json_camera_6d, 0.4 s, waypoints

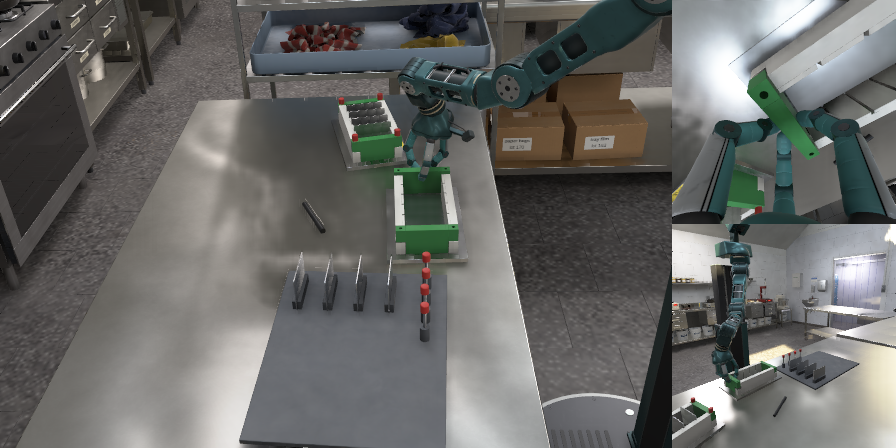R 203 -127 1761, -15 87 48, -89 10 -45, 16, tips 0 -12 149, 22 12 153, -10 6 149. Base. Camera 953, -6 -83 -55
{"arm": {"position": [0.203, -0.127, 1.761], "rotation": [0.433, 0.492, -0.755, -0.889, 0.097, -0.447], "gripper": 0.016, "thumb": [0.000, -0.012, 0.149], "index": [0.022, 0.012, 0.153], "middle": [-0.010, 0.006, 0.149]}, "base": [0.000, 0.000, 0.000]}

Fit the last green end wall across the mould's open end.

{"arm": {"position": [0.204, -0.119, 1.764], "rotation": [0.433, 0.493, -0.755, -0.889, 0.096, -0.447], "gripper": 0.002, "thumb": [0.000, -0.005, 0.144], "index": [-0.003, -0.002, 0.139], "middle": [0.003, -0.002, 0.141]}, "base": [0.000, 0.000, 0.000]}
